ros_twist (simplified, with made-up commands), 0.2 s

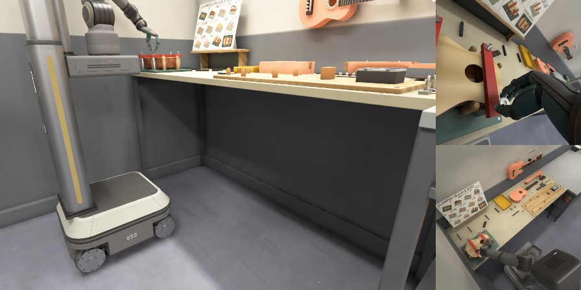R 388 210 931, -3 -4 -100, 71 -71 1, 13, tips 13 24 104, 20 48 105, 6 52 105. Base. Camera -286 -1228 877, 58 74 -32, 78 -62 -1

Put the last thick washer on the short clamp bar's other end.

twist: {linear: {x: -0.004, y: -0.005, z: -0.017}, angular: {x: 0.04, y: -0.01, z: 0.04}}
gripper: {position: 0.000}
thumb: {thumb_x: 0.000, thumb_y: 0.000, thumb_z: 0.000}
index: {index_x: 0.000, index_y: 0.000, index_z: 0.000}
middle: {middle_x: 0.000, middle_y: 0.000, middle_z: 0.000}
cmd_vel: {linear: {x: 0.000, y: 0.000}, angular: {z: 0.00}}
